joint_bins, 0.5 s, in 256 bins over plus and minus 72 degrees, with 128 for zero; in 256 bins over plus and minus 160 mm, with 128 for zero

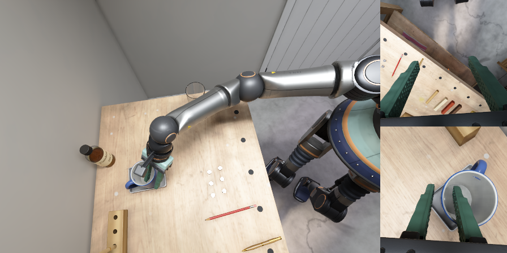R joints 69 58 -43 52 -108 74 -19, 597 -556 79, 53 2 -85, 8 -100 3, 30. L joints 157 -5 -122 59 -17 104 -128, 347 -21 377, 0 0 -100, 0 100 0, 80. Torso joints 308. Camera 550 -378 689, -26 -30 -92, -62 78 -8

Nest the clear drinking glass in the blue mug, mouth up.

139 129 128 128 126 138 128 126 128 128 128 128 128 128 128 255 128
